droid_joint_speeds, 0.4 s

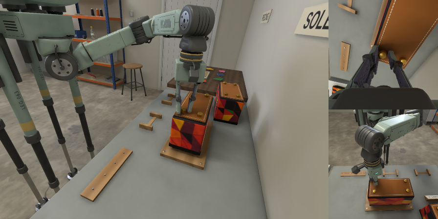R joints -45 112 84 92 68 95 25, 746 -35 969, 0 0 -100, 96 29 0, 24. Torso joints 617. Base. Camera 804 -490 1209, -23 84 -49, 95 30 6

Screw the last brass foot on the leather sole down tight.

[-0.01, -0.02, -0.03, 0.02, 0.02, 0.01, -2.24, 0.80, 0.001, 0.000, 0.000, 0.000]
